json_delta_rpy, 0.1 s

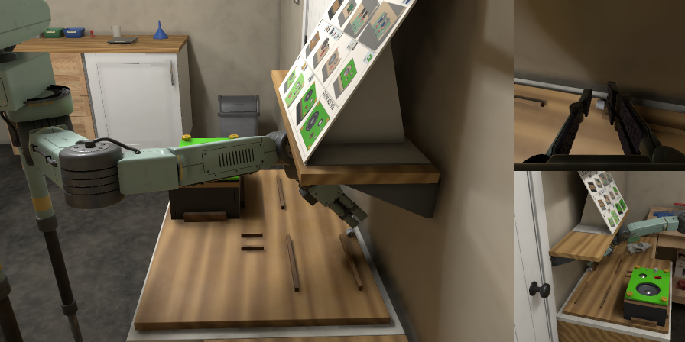R 916 -85 81, 67 16 -72, 19 -98 -4, 25. Base. Camera 680 -913 590, 2 90 -44, 100 -2 0

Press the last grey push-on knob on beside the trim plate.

{"arm": {"position": {"x": 0.4, "y": 0.3, "z": -1.9}, "rotation": {"roll": -1.0, "pitch": -1.2, "yaw": -3.6}}}
